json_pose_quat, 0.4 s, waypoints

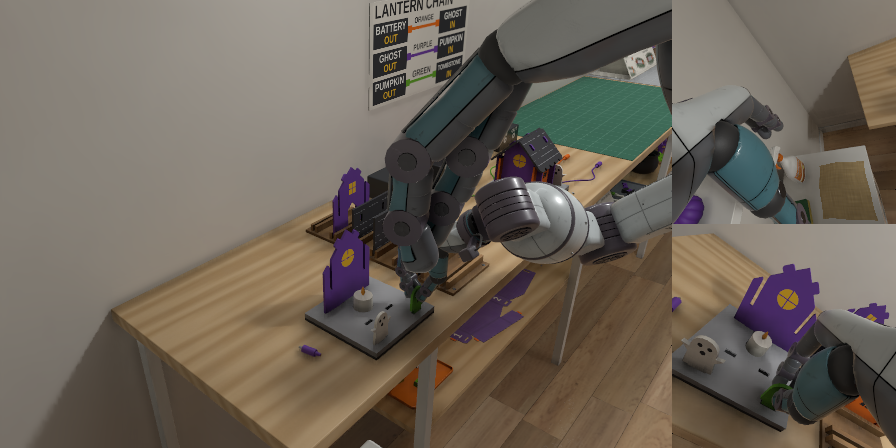R 693 -53 65, 12 -5 -99, 92 -37 13, 0, tips 22 47 153, 30 67 154, 6 68 154. L 503 545 525, 0 0 -100, -100 0 0, 119, tips 21 14 152, 30 -130 154, 6 -130 154. Base. Camera 528 810 667, 31 -83 -47, -94 -34 -2
{"right": {"position": [0.693, -0.053, 0.065], "rotation": [0.055, 0.827, 0.558, 0.034], "gripper": 0.000, "thumb": [0.022, 0.047, 0.153], "index": [0.030, 0.067, 0.154], "middle": [0.006, 0.068, 0.154]}, "left": {"position": [0.503, 0.545, 0.525], "rotation": [0.001, 0.707, -0.707, 0.000], "gripper": 0.119, "thumb": [0.021, 0.014, 0.152], "index": [0.030, -0.130, 0.154], "middle": [0.006, -0.130, 0.154]}, "base": [0.000, 0.000, 0.000]}

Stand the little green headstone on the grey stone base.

{"right": {"position": [0.690, -0.051, 0.065], "rotation": [0.055, 0.830, 0.555, 0.034], "thumb": [0.023, 0.064, 0.146], "index": [0.029, 0.055, 0.149], "middle": [0.006, 0.062, 0.151]}}
